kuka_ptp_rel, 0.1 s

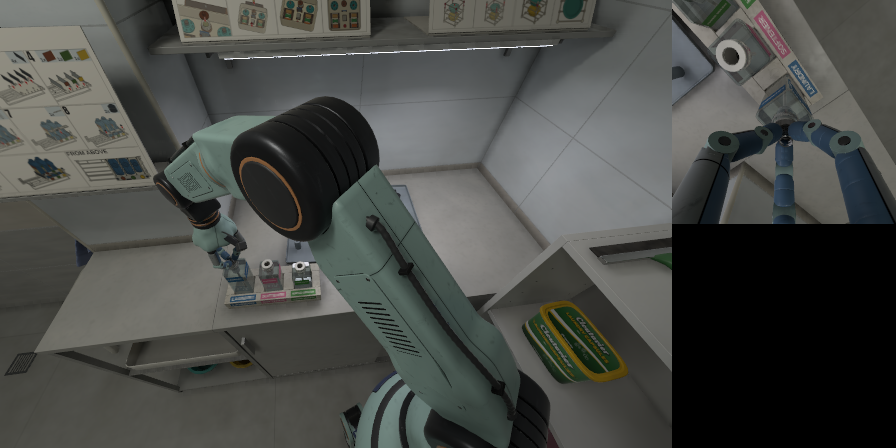R joints -33 36 84 -3 56 -62, 477 309 1007, -1 0 -100, -12 99 0, 8, tips 0 -11 146, 12 7 146, -10 6 146. Torso joints 312. Base. Camera 41 182 1561, 61 -24 -76, -37 -93 0

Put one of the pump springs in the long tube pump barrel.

GRIP(0.0)
SET_thumb({thumb_x 0.0, thumb_y -4.0, thumb_z 1.0})
SET_index({index_x 6.0, index_y 4.0, index_z 3.0})
SET_middle({middle_x -6.0, middle_y 3.0, middle_z 3.0})
